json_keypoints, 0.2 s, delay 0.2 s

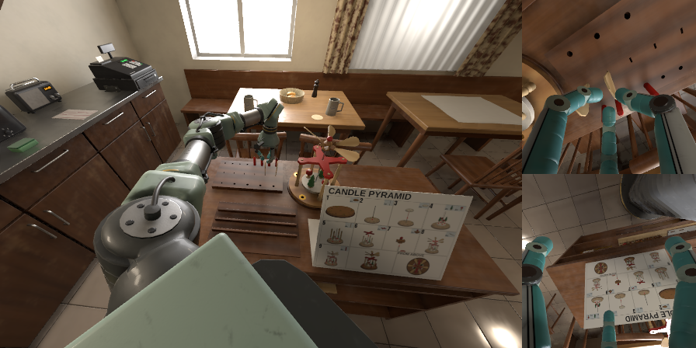R 402 -205 391, 0 0 -100, 0 100 0, 142, tips 0 -82 147, 71 41 147, -71 41 147. L 535 524 136, -4 5 -100, -68 73 6, 20, tips 0 18 146, 16 -9 146, -16 -9 146. Base. Head 48 44. Camera 81 62 668, 48 53 -70, 74 -67 0
{"right": {"points": [402.7, -204.5, 510.9, 402.5, -285.6, 390.9, 402.4, -123.5, 390.8], "thumb": [0.0, -81.8, 146.7], "index": [70.7, 40.8, 146.7], "middle": [-70.7, 40.8, 146.7]}, "left": {"points": [539.9, 517.9, 255.7, 521.3, 538.2, 137.2, 548.3, 509.0, 134.7], "thumb": [0.0, 17.8, 146.5], "index": [15.7, -8.9, 146.4], "middle": [-15.5, -9.0, 146.1]}, "base": [0.0, 0.0, 0.000], "head": [0.834, 0.775]}

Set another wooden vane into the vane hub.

{"right": {"points": [403.0, -204.6, 510.8, 402.6, -285.5, 390.8, 402.6, -123.4, 390.9]}, "left": {"points": [539.4, 519.9, 228.3, 520.6, 540.0, 109.8, 547.8, 511.0, 107.3], "thumb": [0.0, 18.5, 145.9], "index": [15.4, -8.9, 146.4], "middle": [-15.3, -9.0, 146.1]}, "base": [0.1, -0.1, 0.000]}
